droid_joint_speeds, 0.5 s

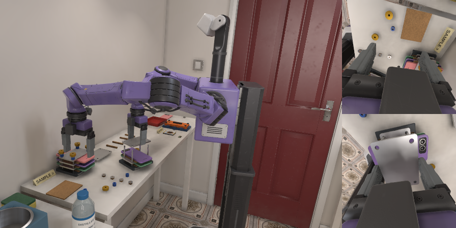R joints 104 -2 77 88 -47 -93 61, 399 118 125, 0 0 -100, 80 -60 0, 79. L joints 128 55 44 85 -39 -95 126, 549 390 166, 0 0 -100, 98 -19 0, 94. Torso joints 738. Base. Camera 123 1192 566, 11 -96 -27, -99 -13 6

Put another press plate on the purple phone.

[-0.06, -0.03, -0.08, -0.02, -0.09, 0.10, -0.03, 0.26, 0.00, 0.00, 0.00, 0.00, 0.00, 0.00, 0.00, 0.00, 0.000, 0.000, 0.000, 0.000]
